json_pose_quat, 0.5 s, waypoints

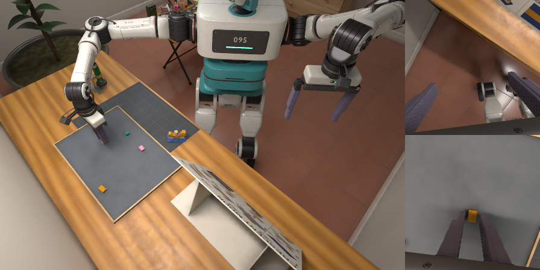R 409 -532 837, 0 0 -100, -61 -79 0, 27. L 462 213 1099, 0 0 -100, 0 -100 0, 128. Base. Camera 987 -76 1665, -60 -5 -80, -7 100 0
{"right": {"position": [0.409, -0.532, 0.837], "rotation": [0.001, -0.947, 0.321, 0.001], "gripper": 0.027}, "left": {"position": [0.462, 0.213, 1.099], "rotation": [0.000, 1.000, 0.000, 0.000], "gripper": 0.128}, "base": [0.000, 0.000, 0.000]}

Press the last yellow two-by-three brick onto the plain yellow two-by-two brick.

{"right": {"position": [0.409, -0.532, 0.832], "rotation": [0.000, -0.948, 0.319, 0.000]}}
